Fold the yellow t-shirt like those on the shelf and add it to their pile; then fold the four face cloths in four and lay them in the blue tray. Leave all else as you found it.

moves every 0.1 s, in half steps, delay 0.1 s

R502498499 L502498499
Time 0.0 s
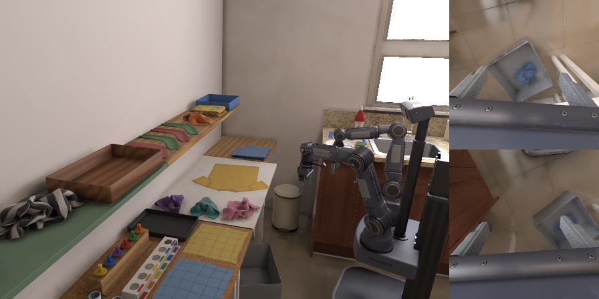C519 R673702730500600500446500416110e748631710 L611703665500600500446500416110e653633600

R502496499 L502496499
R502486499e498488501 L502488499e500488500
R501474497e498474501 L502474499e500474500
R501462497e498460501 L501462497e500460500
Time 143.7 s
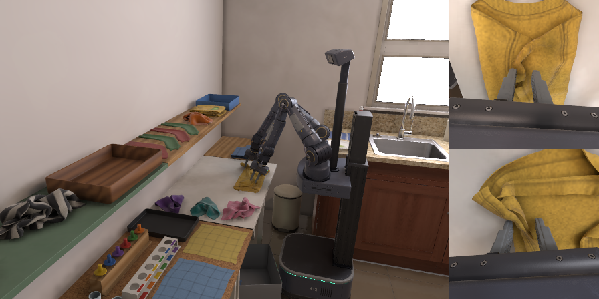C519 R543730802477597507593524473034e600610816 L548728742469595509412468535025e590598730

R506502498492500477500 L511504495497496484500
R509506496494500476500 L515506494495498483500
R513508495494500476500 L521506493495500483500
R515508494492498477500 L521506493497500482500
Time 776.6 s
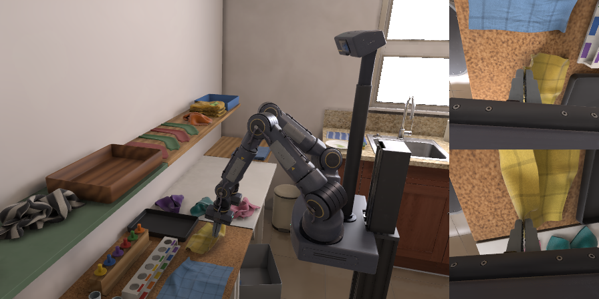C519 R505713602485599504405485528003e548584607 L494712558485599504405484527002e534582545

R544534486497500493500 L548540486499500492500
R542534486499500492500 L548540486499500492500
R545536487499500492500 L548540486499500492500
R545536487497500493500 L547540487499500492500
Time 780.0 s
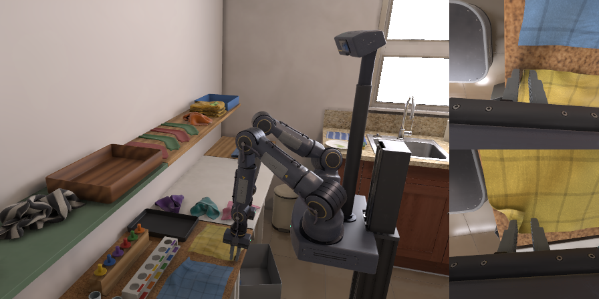C519 R521729602491600503404490528020e541594601 L511733551490599503405490528020e524597548

hold
R504492500 L506490499
R510482498501500502505 L514478496500500500505
R516472496 L517468495
R517470493500500500512 L519466494501500502506
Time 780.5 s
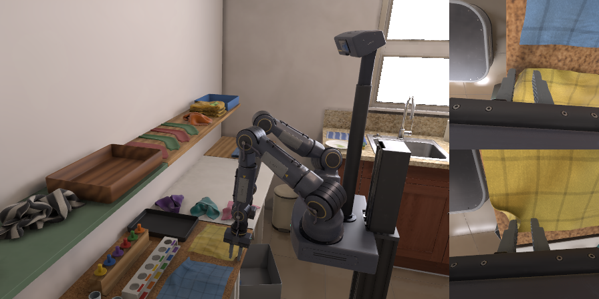C519 R522726601490599503405489528020e543590600 L513729551490599503405490528025e526593547

R508460499498500496500 L512456502499500498500
R495446504498500494512e529462553 L498438512499500494507
R484436509497500493500 L484426520499500492500
R482434510498500490506 L483424520496498491507
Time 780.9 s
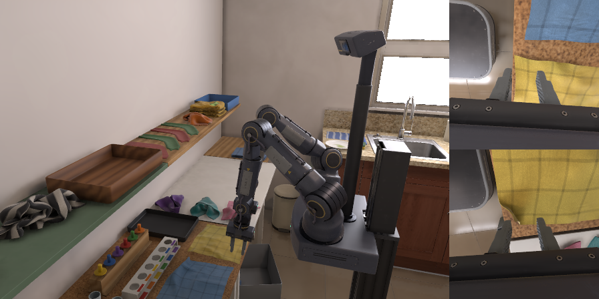C519 R522716602493600502404493528039e549583607 L513718552493600503404493528038e533583545

R482434508498500490500 L483424520496500491500e549452498
R483436507498500490500 L484424520498500490500e544460496
R487450505497500493500 L488444514499500492500e528472495
L494472507e512488497
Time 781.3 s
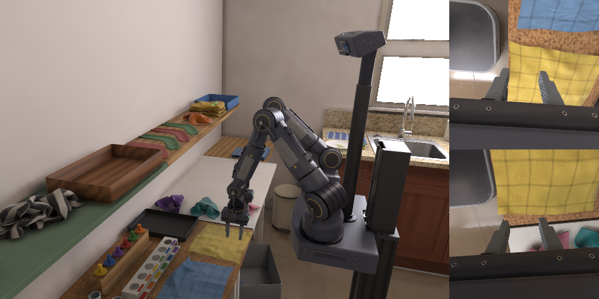C519 R518704603500600500404500528045e555577616 L510704556500600501404500528045e542574544

R500494500 Le502500499
hold
hold
hold
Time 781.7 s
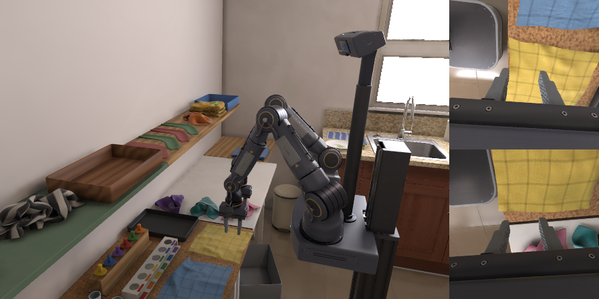C519 R518703604500600500404500528045e556577617 L509703556500600500404500528045e542574543

L497502497
L467518488
L433536476
L414548467
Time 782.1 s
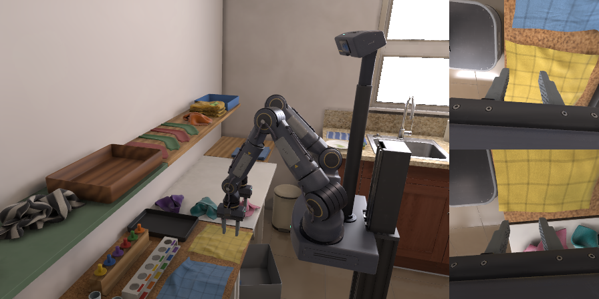C519 R518703604500600500404500528045e556577617 L500708554500600500404500528045e536578543

L411550464
L414546467
L415546469
L415546469
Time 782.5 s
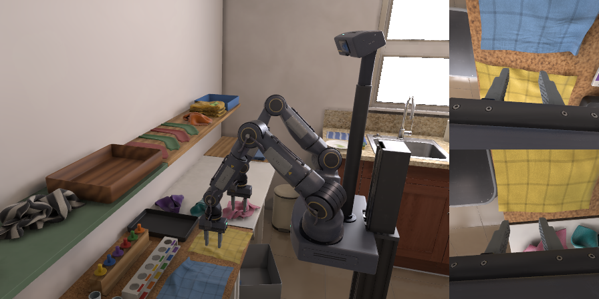C519 R518703603500600500404500528045e556577617 L484717548501600500404501528045e523590538

L417548468
L442548477
L475548487
L491548493e481548506
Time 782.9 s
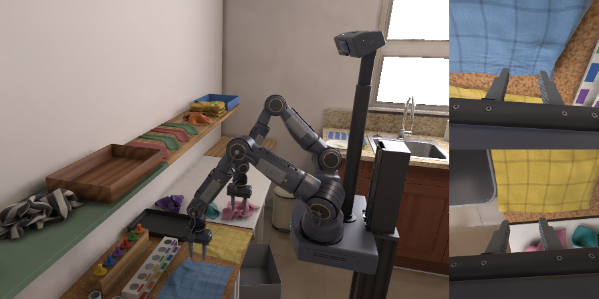C519 R518703603500600500404500528045e556577617 L472728543501600500404500528045e514603534

L491546495
L496534495
L499518498
L502508499
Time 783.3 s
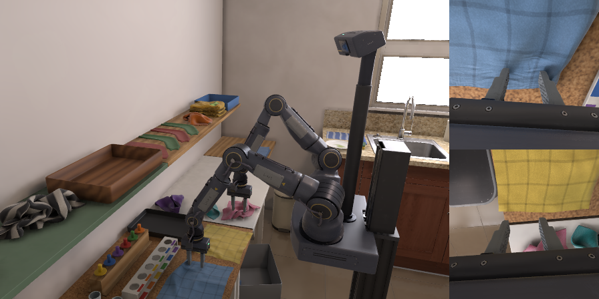C519 R518703603500600500404500528045e556577617 L471735542500600500404500528045e512609535

L503506501
hold
hold
L502502499500500500494
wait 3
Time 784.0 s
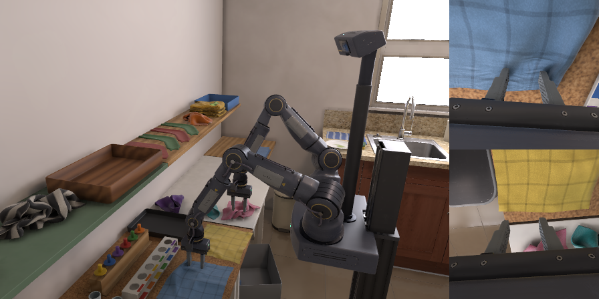C519 R518703603500600500404500528045e556577617 L471735542500600500404500528040e511610535

hold
hold
L503502501500500500496
hold
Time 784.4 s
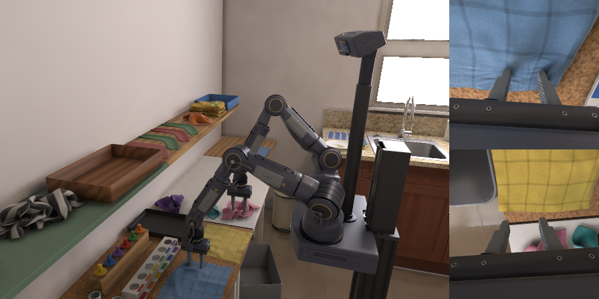C519 R518703603500600500404500528045e556577617 L471735542500600500404500528037e511610535

hold
hold
L502502499500500500495
hold
hold
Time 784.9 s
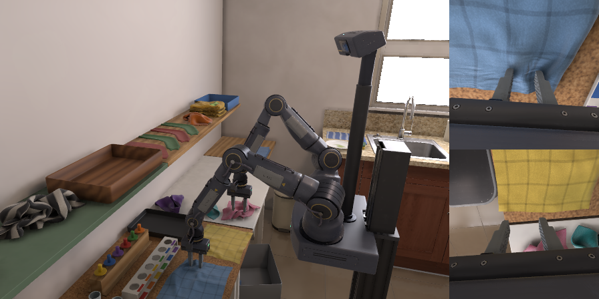C519 R518703603500600500404500528045e556577617 L471735542500600500404500528032e511610535

hold
L504502498500500500495
hold
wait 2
L504502498500500500496
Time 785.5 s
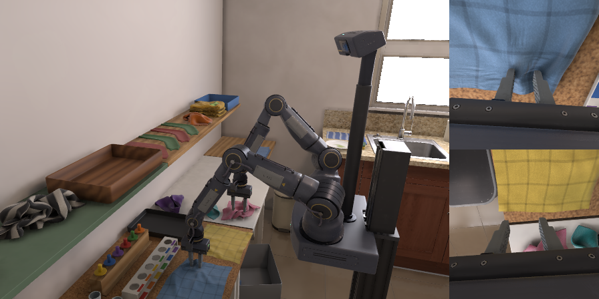C519 R518703603500600500404500528045e556577617 L471735542500600501404500528028e511610535

hold
hold
hold
L502502499500500500495
hold
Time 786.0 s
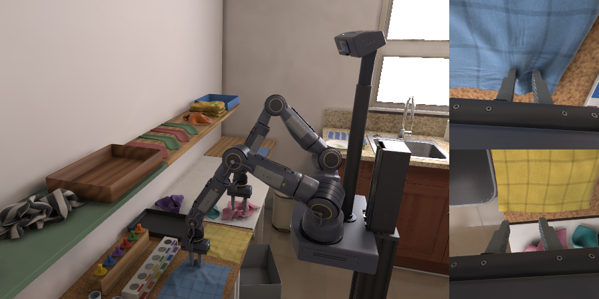C519 R518703603500600500404500528045e556577617 L471735542500600501404500528020e511610535

hold
hold
L502502499498500501495
hold
hold
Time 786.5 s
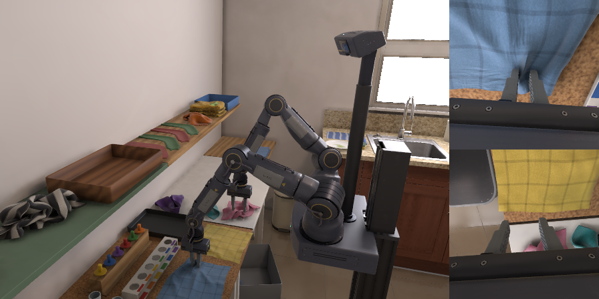C519 R518703603500600500404500528045e556577617 L471735542500600500404500528016e512610535

hold
L504502498500500500495
hold
hold
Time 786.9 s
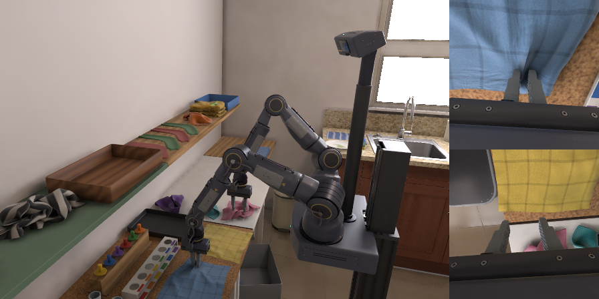C519 R518703603500600500404500528045e556577617 L471735542500600500404500528011e512610535

hold
L504502498500500500494
L504502498500500500494
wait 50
L501492502
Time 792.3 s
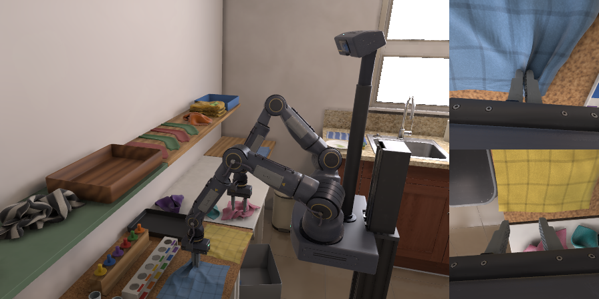C519 R518703603500600500404500528045e556577617 L471735542500600500404500528003e512610535

L501482502
L499474503
L501472502
L501472502
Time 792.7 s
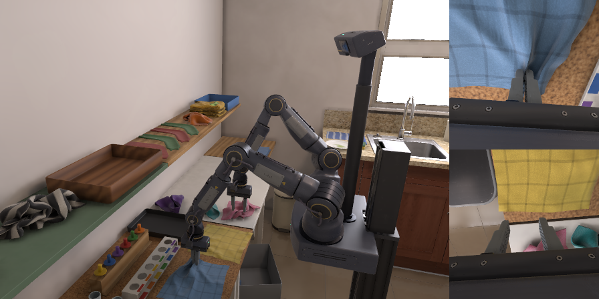C519 R518703603500600500404500528045e556577617 L470730543500600500404500528003e513606535

L501472502
L501482502
hold
hold
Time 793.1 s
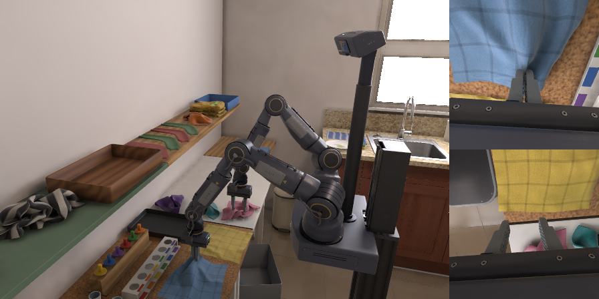C519 R518703603500600500404500528045e556577617 L470728543500600500404500528003e514604535

hold
L502486499
L502476499
L502468499
L502470499
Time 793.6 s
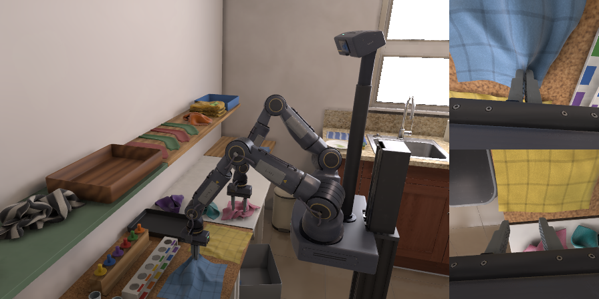C519 R518703603500600500404500528045e556577617 L470725543500600500404500528003e515601534

L502468499
L502472499
L502480499
hold
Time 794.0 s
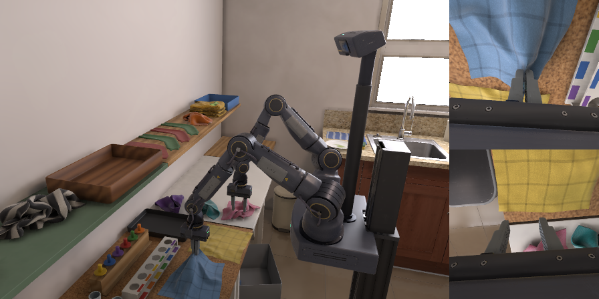C519 R518703603500600500404500528045e556577617 L470719543500600500404500528003e517597534

hold
hold
hold
hold
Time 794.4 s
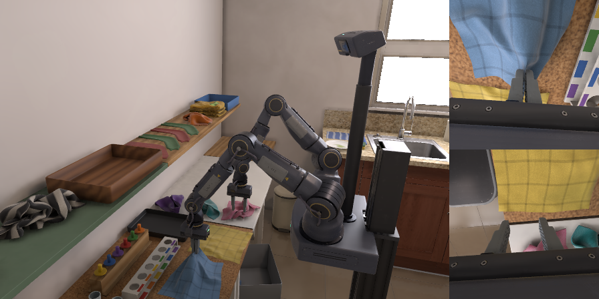C519 R518703603500600500404500528045e556577617 L470719543500600500404500528003e517597534

L498500501504500516500
L494500502508500529500
L493498505511500537500
L493496505512500538500
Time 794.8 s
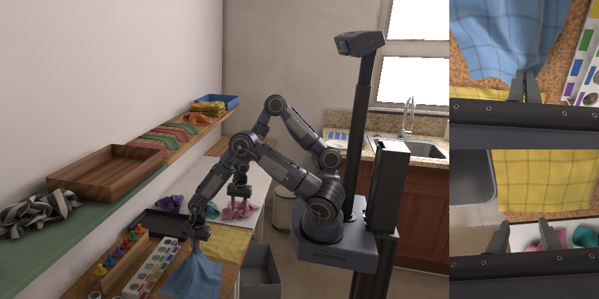C519 R518703603500600500404500528045e556577617 L469719543484599505405483528003e518593532

L493496503512500538500
L493496503510500539500
L493496503510500539500
L493496503512500538500e483512470
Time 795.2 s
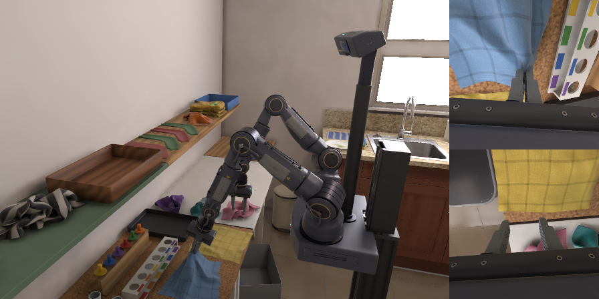C519 R518703603500600500404500528045e556577617 L467718544458590512414456525003e517592528

L492494501512500538500e478520468
L494496501510500535500e477528477
L503508501506500524500
L508522499
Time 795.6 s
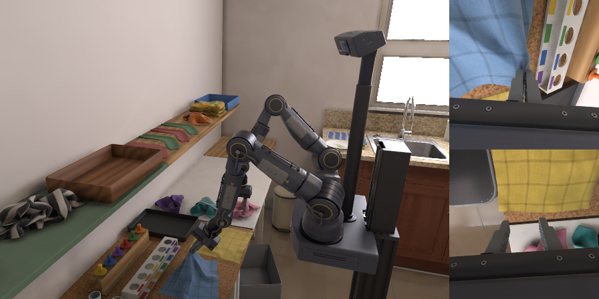C519 R518703603500600500404500528045e556577617 L466718544440578518425438522003e513596524

L511530500
L510530498
L514528496499500494500
L517522495497500488500
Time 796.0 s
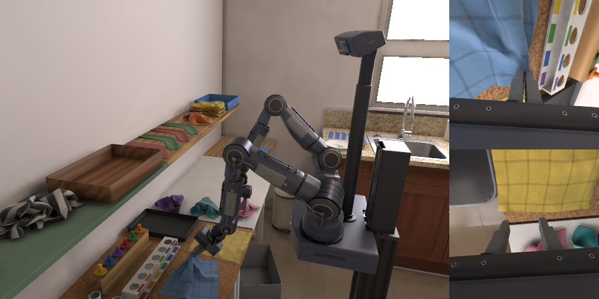C519 R518703603500600500404500528045e556577617 L469725544440578518425437522003e511602525

L519518494496500484500
L519518494496500484500
L519518494496500484500
L517516495496500486500
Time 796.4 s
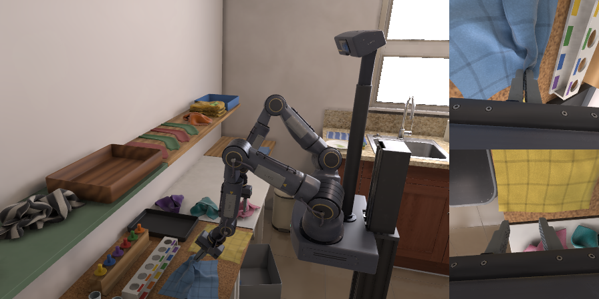C519 R518703603500600500404500528045e556577617 L472729543447583516420445523003e511602526

L514510496496500491500
L506502498498500496500
hold
hold
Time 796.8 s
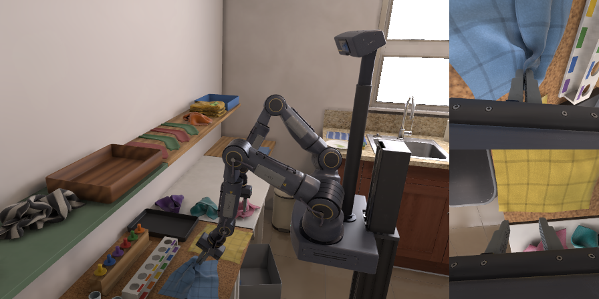C519 R518703603500600500404500528045e556577617 L473731542452587514417450524003e511602526

L509502496496500486500
L517504495492500471500
L519502494490500465500
L522500495490500465500
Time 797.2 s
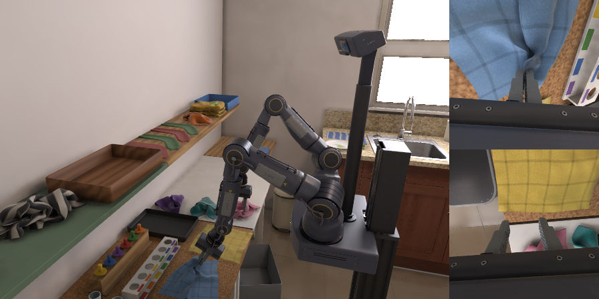C519 R518703603500600500404500528045e556577617 L475731542463592511411462526003e513600529

L522500495491500469500
L522502495493500473500
L522504495492500477500
L519504494492500477500
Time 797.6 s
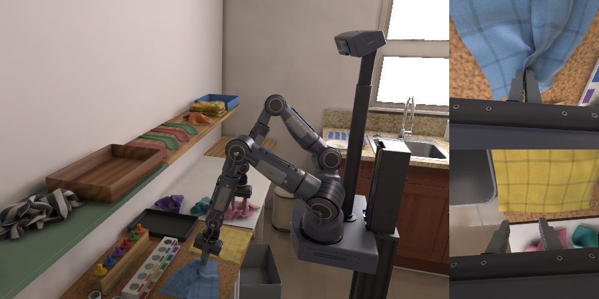C519 R518703603500600500404500528045e556577617 L479732541483598505405483527003e514600532

L520502496492500477500e502514519
L519502494494500476500e501514517
L514500496496500484500e500510511
Le499506503
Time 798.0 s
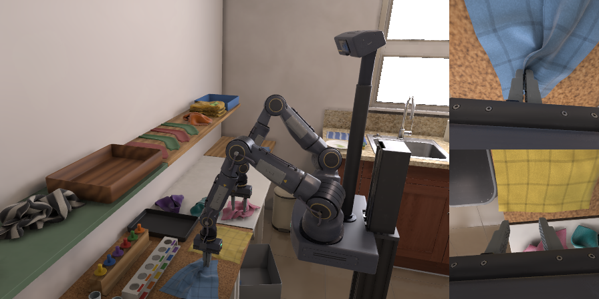C519 R518703603500600500404500528045e556577617 L483733540499600501404499528003e514602535

hold
hold
L498498501501500502510
L496498502500500500522
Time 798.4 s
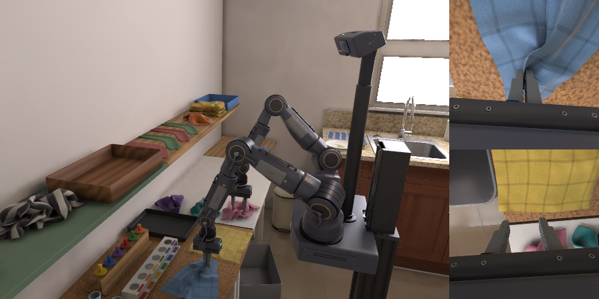C519 R518703603500600500404500528045e556577617 L483732540500600500404500528003e514602535

L496496502500500500500
L498494501
L498480501
L496464502
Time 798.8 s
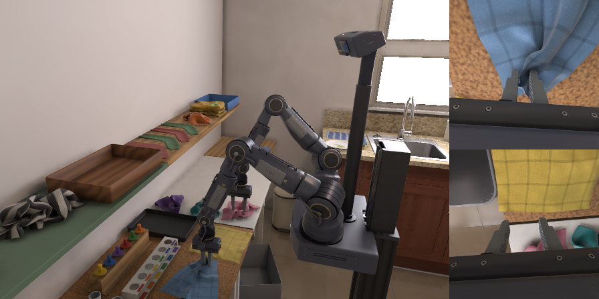C519 R518703603500600500404500528045e556577617 L482731540500600500404500528025e515601535

L496454502
L497454503500500500488
L493448514
L489442526500500500475
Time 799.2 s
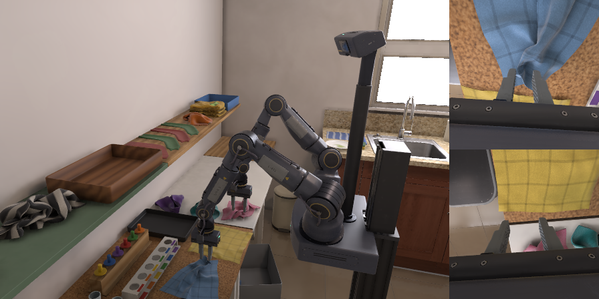C519 R518703603500600500404500528045e556577617 L481722541500600500404500528025e518594534

L486438534
L487442531e525474518
L492460521
hold
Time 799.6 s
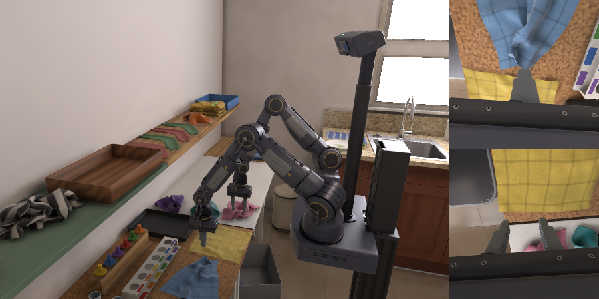C519 R518703604500600500404500528045e556577617 L478710547500600500404500528000e523588537

hold
L502500499
hold
hold
L516524502
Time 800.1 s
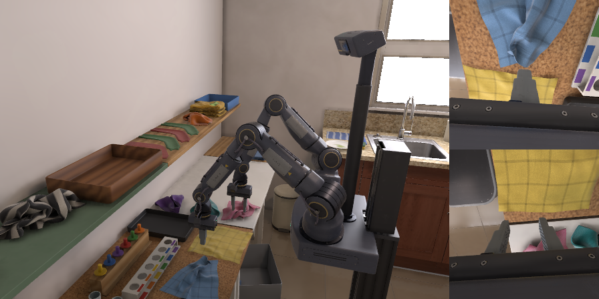C519 R518703603500600500404500528045e556577617 L478711547500600500404500528000e523588537

L530550505
L540566507
L540564507
L542564506
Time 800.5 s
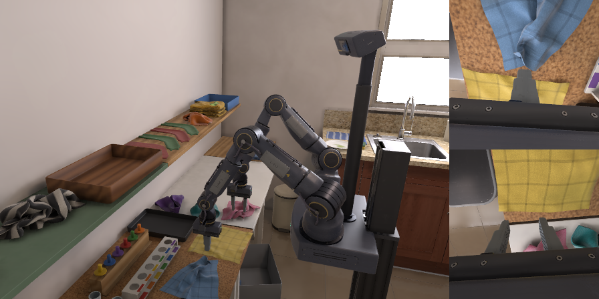C519 R518703604500600500404500528045e556577617 L486724549500600500404500528000e521594540

L537562506
L524550505
L511538500
L502522499
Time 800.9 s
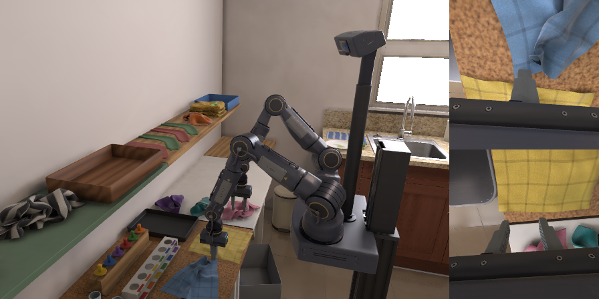C519 R518703604500600500404500528045e556577617 L490734549500600500404500528000e518602542

L500512500
L501506502
L502504499
hold
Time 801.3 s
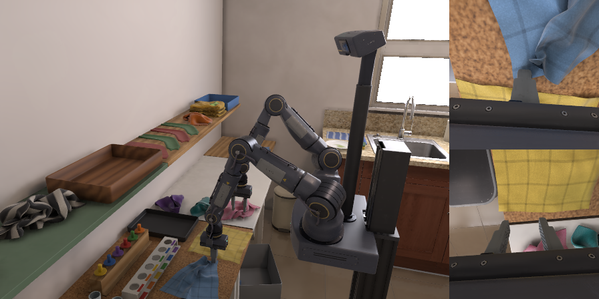C519 R518703603500600500404500528045e556577617 L490735550500600500404500528000e517603542

hold
L514502492
L524502485
L534502479
L536502478
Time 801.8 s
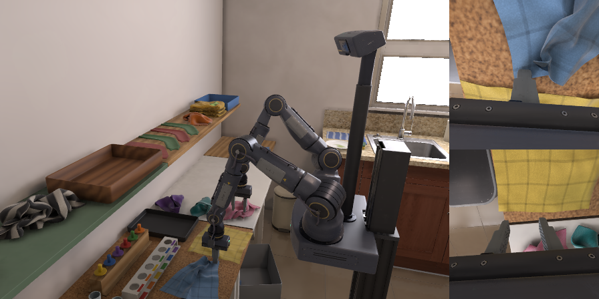C519 R518703604500600500404500528045e556577617 L494735547499600500404499528000e517602541

L536502478
L535502476
L535502476
L538502477
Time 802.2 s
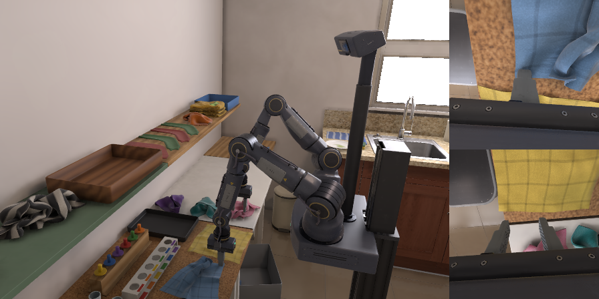C519 R518703604500600500404500528045e556577617 L499735543499600500404499528000e517600539

L536502478
L536502478
L536502478
L534500479
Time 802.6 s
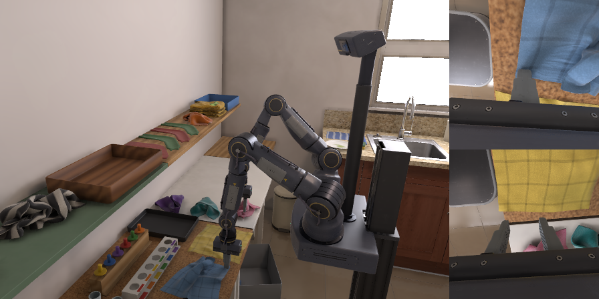C519 R518703604500600500404500528045e556577617 L505735540499600500404499528000e517599537

L526490485
L512478493
L491460504
L480448509e528458503
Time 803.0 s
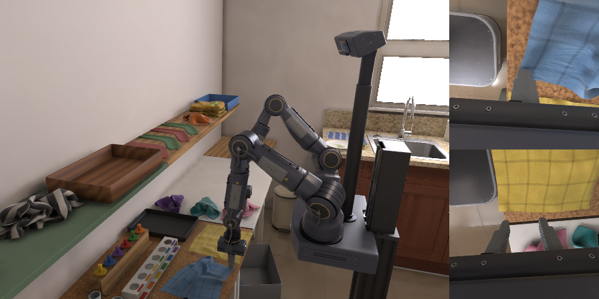C519 R518703603500600500404500528045e556577617 L506730539500600500404500528000e518595536

L474440511e532456504
L471442513e529460503
L452450520e520474507
L433456531e514490512
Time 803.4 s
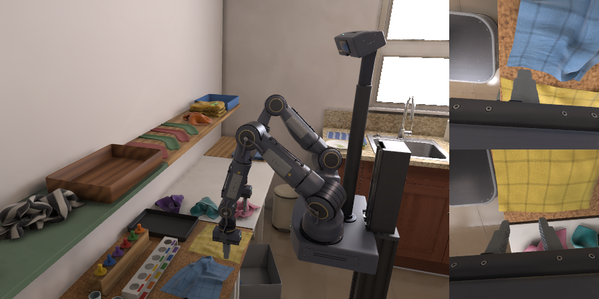C519 R518703603500600500404500528045e556577617 L498719542500600500404500528000e524587536

L421462534e506502515
L427464533
L454476520
L485492506
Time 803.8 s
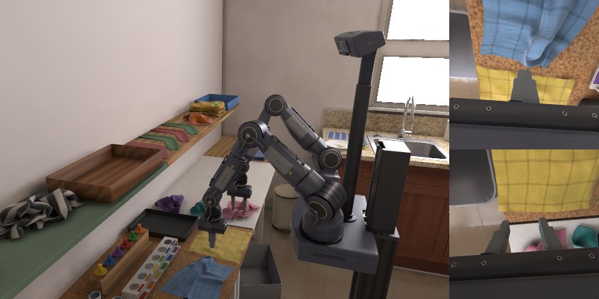C519 R518703604500600500404500528045e556577617 L486713548500600500404500528000e525587539

hold
hold
hold
L493514503500514500500
L483530505500530500500
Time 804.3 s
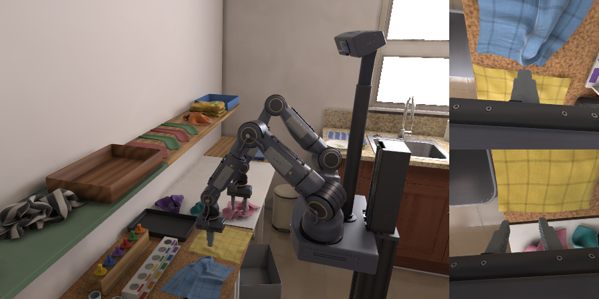C519 R518703603500600500404500528045e556577617 L485714548500600500405500531000e525588538

L476540506500538500500
L475538507500538500500
L476536506501536502500
L476538506501536502500
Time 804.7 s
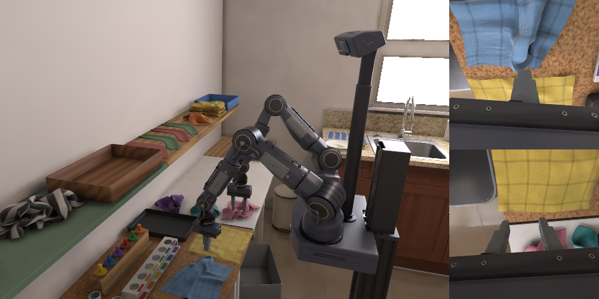C519 R518703604500600500404500528045e556577617 L480722549500600500416500555000e518596537

L476538506500536500500
L477540508500534500500
L486540504500522500500
L496542502
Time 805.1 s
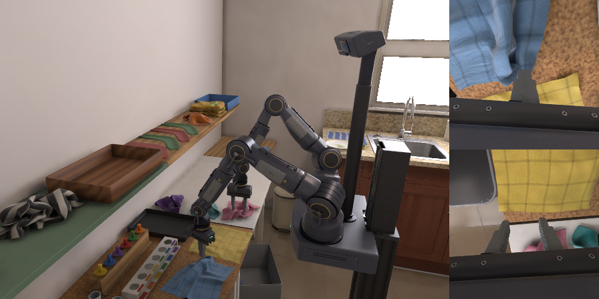C519 R518703603500600500404500528045e556577617 L476731551500600500431501572000e513605536

L502528499
L502514499
L502506499
L502504499
